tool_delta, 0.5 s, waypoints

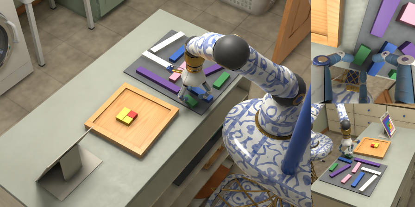R 128 1270 1154, 1 100 1, 75 -1 66, 48, tips 0 -32 133, 28 16 133, -27 16 133. Base. Camera 1315, -1 75 66, 100 1 0

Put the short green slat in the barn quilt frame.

R502501522501500499500t500500500i500500500m500500500
